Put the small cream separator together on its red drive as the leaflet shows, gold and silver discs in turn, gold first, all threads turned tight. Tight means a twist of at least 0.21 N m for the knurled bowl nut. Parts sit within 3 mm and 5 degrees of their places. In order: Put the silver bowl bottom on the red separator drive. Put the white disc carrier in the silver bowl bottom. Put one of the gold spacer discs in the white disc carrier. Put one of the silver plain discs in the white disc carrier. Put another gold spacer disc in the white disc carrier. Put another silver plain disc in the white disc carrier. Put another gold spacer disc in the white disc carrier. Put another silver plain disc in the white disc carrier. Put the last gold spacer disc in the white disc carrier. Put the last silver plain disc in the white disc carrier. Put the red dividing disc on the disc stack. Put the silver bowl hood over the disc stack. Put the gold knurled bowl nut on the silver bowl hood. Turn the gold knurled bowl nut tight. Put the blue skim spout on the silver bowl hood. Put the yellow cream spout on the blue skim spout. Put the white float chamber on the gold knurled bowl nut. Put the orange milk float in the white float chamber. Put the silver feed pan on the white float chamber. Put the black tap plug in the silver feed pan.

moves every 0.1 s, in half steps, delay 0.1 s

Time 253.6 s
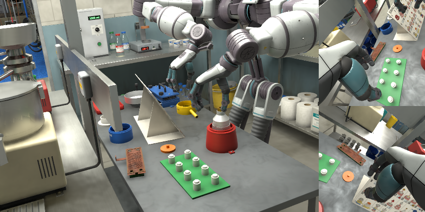C520 R516606619500600500404500474034t522530653i534585654m509585654e478515713 L538601530500600500589500455069t521487653i534398655m509397655e667534545

B513483500
B509489500
hold
hold
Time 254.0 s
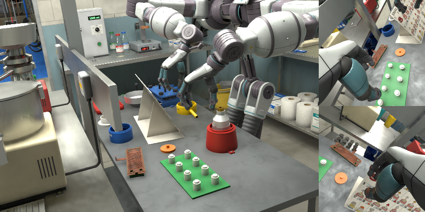C520 R508606624500600500404500473034t522530653i534585654m509585654e469515718 L529601535500600500589500455069t521487653i534398655m509397655e658534550

hold
hold
hold
hold
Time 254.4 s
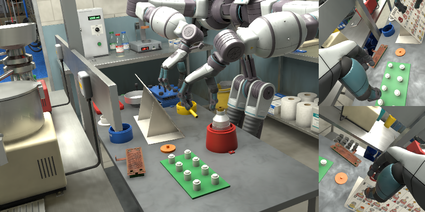C520 R509606623500600500404500473034t522530653i534585654m509585654e469515717 L530601534500600500590500455069t521487653i534398655m509397655e659534550

hold
hold
hold
hold
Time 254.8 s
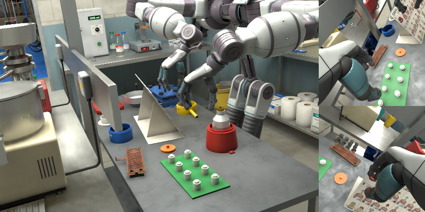C520 R508606624500600500404500474034t522530653i534585654m509585654e469515718 L529601535500600500589500455069t521487653i534398655m509397655e658534550

Lt500504501i500493499m500498500
Lt500521499i499475494m500484497
Lt499539492i498458486m499464490
Lt500548480i497454479m498454483
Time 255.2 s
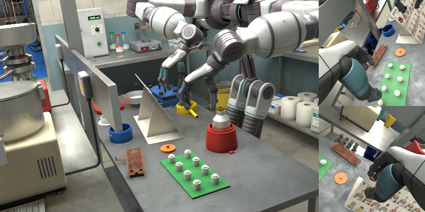C520 R508606624500600500404500473034t522530653i534585654m509585654e469515718 L530601535500600500590500455083t521494654i533388653m509393654e658534550

Lt501535481i497469483m497461481
Lt499519484i498484488
Lt500507492i499494495m499490492
Lt500503496m500496497
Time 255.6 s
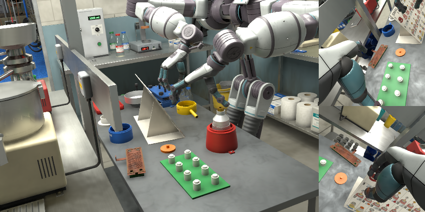C520 R508606624500600500404500473034t522530653i534585654m509585654e469515718 L530601535500600500590500455119t521542634i530343632m506344634e658534550

hold
R496500507 L495500504500498500500t501493507i500502503m500502503
R487496525500494500500 L481500522500490500500t500489510i500506506m500506506
R473490549500490500500 L462498541500482500500t500489509i500509508m500509508
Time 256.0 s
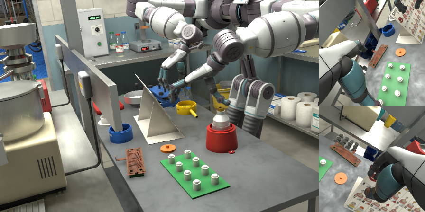C520 R508606624500600500404500473034t522530653i534585654m509585654e469515718 L529601535500600500590500456119t521543632i530340631m506340632e658534550

R462486575500484500500e475478598 L444496561500472500500t500490506i500511509m500511509
R452484592500482500500e473476622 L431494577500466500500t500491506i500511509m500511509
R449484600500480500500e478476638 L426494583499464502500t500493505i500511509m500511509
R450484598501480498500e485480646 L427496581499464502500i500505504m500505504
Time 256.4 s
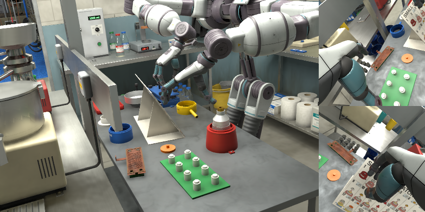C520 R501603638499600500407499464034t522530653i534585654m509585654e464511737 L519601546501600500596500473119t521530642i530353642m506352643e654535548

R450482596501480498500e495480652 L426496578499464502500t500497501i500505503m500505503
R450484596501480498500e504486657 L426498578500464500500t500498501i500503502
R450484598500480500500e514492660 L427498581500464500500t500502500m500502501
R449482600500482500500e525494661 L427496581500464500500t500507496
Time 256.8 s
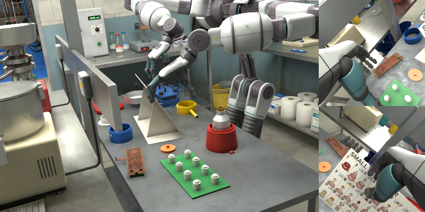C520 R490600658500600500413500450034t522530653i534585654m509585654e462507768 L503600562500600500600500500119t521524646i530360647m506360649e642536546

R449482600500482500500e536498660 L427496581499462502500t500500499
R448482597501480498500e548502660 L427496581499462502500t501497501
R450484596501480498500e558508654 L427498581500464500500t499495502
R449482595500480500500e566512647 L425496580500464500500t500498501
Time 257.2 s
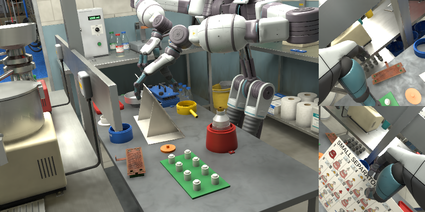C520 R480596679500600500421500438034t522530653i534585654m509585654e470507802 L488600579500600500596500527119t522525645i530361648m506360649e621539544

R450484598500480500500e575516636 L426498578500462500500
R450484598501482498500e578524629 L428500579498462499500
R448480597500482500500e584524618 L425494580498464499500
R450486598500480500500 L428500579498464499500
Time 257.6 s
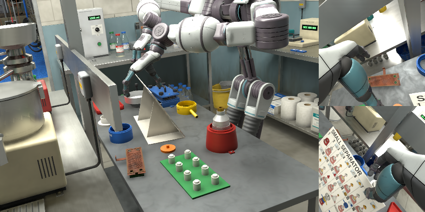C520 R469592699500600500431500427034t522530653i534585654m509585654e485510831 L472599596500600501585500552119t521523646i530361648m506360649e594541547

R448484597500480500500 L432502575498464499500
R450486598501480498500e578558583 L437506571498462499500e377510556
R448482597501480498500 L443506560498462499500e387506557
R450482598500480500500 L452510551498464499500e403508557
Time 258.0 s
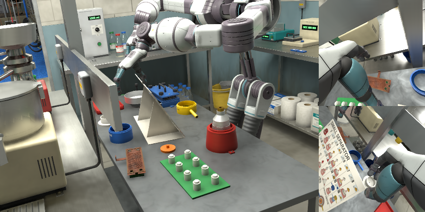C520 R458589720500600500442500418034t522531653i534585654m509585654e502519852 L458599612500600500568500573119t521523646i530361648m506360649e566544558

R450482596500480500500 L460516544500464500500e418514556
R450480596502480501500 L462518541500464500500
R450484596502478501500 L462524541500468500500
R449486595503480499500 L459534542498476499500
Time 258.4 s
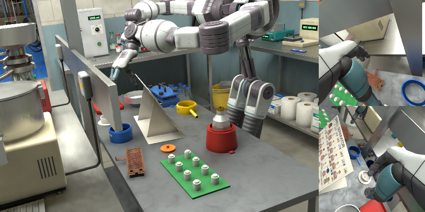C520 R448585741500600499455499411034t522530653i534585654m509585654e516528862 L449601622499600500546500589119t521523646i530361648m506360649e548546569

R448484592501480498500 L455546546498488499500
R454486584500482500500 L456562549e451526553
R465488565502486501500 L461574543e462530545
R477492542502492501500 L468576535e471536541
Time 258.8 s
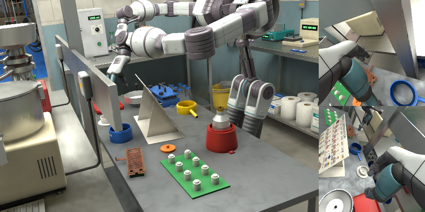C520 R438582760500600499468499405034t522531653i534585654m509585654e522531866 L440611631501600500536500593119t521523646i530361648m506360649e536552581

R491496518 L477582526e481540535
R498498504 L482582517e487540529
L487584511e492542523
L491580509e497540519
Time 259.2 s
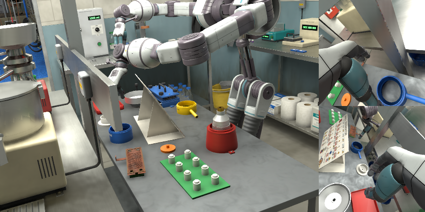C520 R435581766500600499472499404034t522531653i534585654m509585654e523532866 L434628638501600500536500593119t521523646i530361648m506360649e531560589

L494564506e499532515
L496542503e501520510
L501524503
hold
